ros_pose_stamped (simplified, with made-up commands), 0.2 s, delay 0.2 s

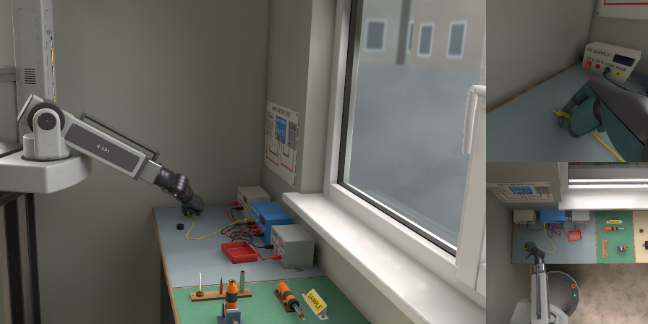R 445 388 15, -35 41 -84, 76 65 0, 0, tips 17 38 122, 17 60 122, 7 32 75, -8 28 68, -16 30 59. Base. Camera 857 -1565 678, -10 97 -22, 99 11 4
pose: {position: {x: 0.4449, y: 0.3884, z: 0.0146}, orientation: {x: -0.404, y: -0.871, z: -0.116, w: 0.256}}
gripper: {position: 0.0000}
thumb: {thumb_x: 0.0167, thumb_y: 0.0376, thumb_z: 0.1220}
index: {index_x: 0.0167, index_y: 0.0598, index_z: 0.1219}
middle: {middle_x: 0.0068, middle_y: 0.0320, middle_z: 0.0746}
ring: {ring_x: -0.0079, ring_y: 0.0285, ring_z: 0.0681}
little: {little_x: -0.0165, little_y: 0.0298, little_z: 0.0590}
base: {forward: 0.0000, left: 0.0000, turn_left: 0.000}

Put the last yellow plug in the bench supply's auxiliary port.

pose: {position: {x: 0.4519, y: 0.3892, z: 0.0467}, orientation: {x: -0.481, y: -0.827, z: -0.098, w: 0.275}}
thumb: {thumb_x: 0.0172, thumb_y: 0.0462, thumb_z: 0.1185}
index: {index_x: 0.0172, index_y: 0.0528, index_z: 0.1197}
middle: {middle_x: 0.0068, middle_y: 0.0327, middle_z: 0.0707}
ring: {ring_x: -0.0079, ring_y: 0.0283, ring_z: 0.0636}
little: {little_x: -0.0164, little_y: 0.0308, little_z: 0.0580}
